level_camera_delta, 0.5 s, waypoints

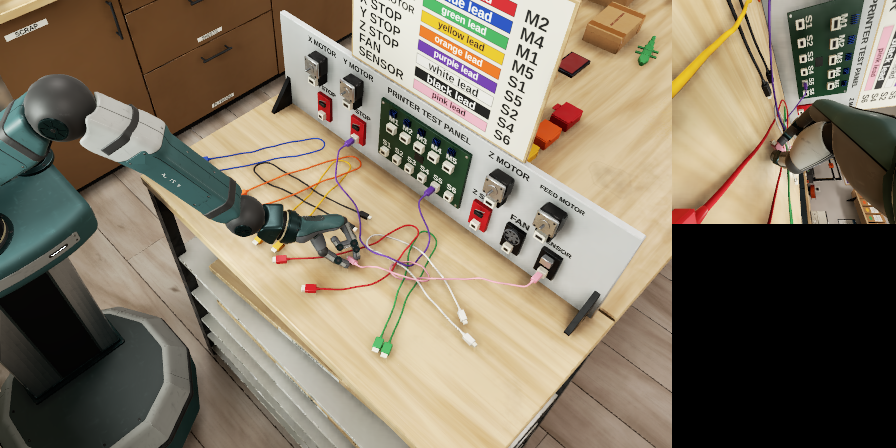R 19 992 694, 53 76 -37, 78 -28 56, 3, tips 14 35 123, 15 62 125, 7 45 63. Base. Camera 1009, -1 78 62, 100 1 0

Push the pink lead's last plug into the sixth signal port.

R500501499500500500497t502501500i501494498m500499507 B500500500
